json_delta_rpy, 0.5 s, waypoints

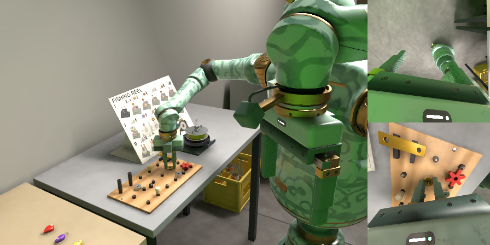R 388 -391 30, 0 1 -100, -93 36 0, 22. L 390 372 401, 0 0 -100, 0 -100 0, 110. Base. Camera 639 707 670, -25 -89 -38, -96 29 -4

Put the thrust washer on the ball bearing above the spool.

{"right": {"position": {"x": -0.9, "y": -0.9, "z": 9.4}, "rotation": {"roll": -0.1, "pitch": -0.2, "yaw": 0.0}, "grip": 0.13}, "left": {"position": {"x": 0.1, "y": 0.3, "z": -0.2}, "rotation": {"roll": 0.1, "pitch": 0.0, "yaw": 0.0}}, "base": {"forward": 0.0, "left": -0.1, "turn_left": 0.0}}
